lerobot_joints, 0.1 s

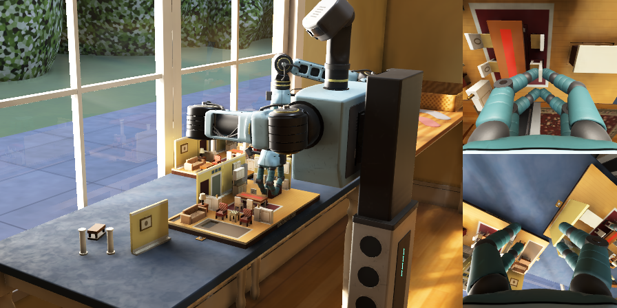R joints 84 81 -69 115 -84 104 94, 401 -361 200, 0 0 -100, -50 86 0, 57, tips 19 -36 131, 19 37 131, -19 36 131, -19 -36 131. L joints 86 -4 -99 100 -95 84 15, 295 -104 57, 0 3 -100, 0 -100 -3, 0, tips 19 9 130, 19 -7 131, -19 -6 130, -19 6 130. Torso joints 648. Base. Camera -562 1486 671, 51 -82 -27, -84 -54 1
{"right_j1.pos": 84.0, "right_j2.pos": 81.2, "right_j3.pos": -69.1, "right_j4.pos": 115.0, "right_j5.pos": -84.4, "right_j6.pos": 103.6, "right_j7.pos": 94.2, "right_grip.pos": 51, "right_thumb_x.pos": 18.6, "right_thumb_y.pos": -36.3, "right_thumb_z.pos": 131.2, "right_index_x.pos": 18.6, "right_index_y.pos": 36.5, "right_index_z.pos": 131.0, "right_middle_x.pos": -18.6, "right_middle_y.pos": 36.3, "right_middle_z.pos": 130.8, "right_ring_x.pos": -18.6, "right_ring_y.pos": -36.1, "right_ring_z.pos": 130.9, "left_j1.pos": 86.2, "left_j2.pos": -3.8, "left_j3.pos": -98.6, "left_j4.pos": 100.1, "left_j5.pos": -94.9, "left_j6.pos": 83.9, "left_j7.pos": 14.6, "left_grip.pos": 0, "left_thumb_x.pos": 18.7, "left_thumb_y.pos": 8.6, "left_thumb_z.pos": 130.4, "left_index_x.pos": 18.6, "left_index_y.pos": -7.1, "left_index_z.pos": 130.8, "left_middle_x.pos": -18.6, "left_middle_y.pos": -5.5, "left_middle_z.pos": 130.1, "left_ring_x.pos": -18.6, "left_ring_y.pos": 5.5, "left_ring_z.pos": 130.0, "t1.pos": 648.5, "forward.pos": 0.0, "left.pos": 0.0, "turn_left.pos": 0.0}

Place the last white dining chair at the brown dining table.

{"right_j1.pos": 84.0, "right_j2.pos": 81.2, "right_j3.pos": -69.1, "right_j4.pos": 115.0, "right_j5.pos": -84.4, "right_j6.pos": 103.6, "right_j7.pos": 94.2, "right_grip.pos": 51, "right_thumb_x.pos": 18.6, "right_thumb_y.pos": -36.2, "right_thumb_z.pos": 131.1, "right_index_x.pos": 18.6, "right_index_y.pos": 36.2, "right_index_z.pos": 131.4, "right_middle_x.pos": -18.6, "right_middle_y.pos": 36.7, "right_middle_z.pos": 130.9, "right_ring_x.pos": -18.6, "right_ring_y.pos": -36.4, "right_ring_z.pos": 131.0, "left_j1.pos": 86.1, "left_j2.pos": -3.9, "left_j3.pos": -98.7, "left_j4.pos": 100.0, "left_j5.pos": -95.1, "left_j6.pos": 83.8, "left_j7.pos": 14.4, "left_grip.pos": 0, "left_thumb_x.pos": 18.7, "left_thumb_y.pos": -1.3, "left_thumb_z.pos": 126.3, "left_index_x.pos": 18.6, "left_index_y.pos": 8.2, "left_index_z.pos": 122.7, "left_middle_x.pos": -18.6, "left_middle_y.pos": 7.7, "left_middle_z.pos": 123.1, "left_ring_x.pos": -18.6, "left_ring_y.pos": -7.7, "left_ring_z.pos": 123.0, "t1.pos": 648.5, "forward.pos": 0.0, "left.pos": 0.0, "turn_left.pos": 0.0}
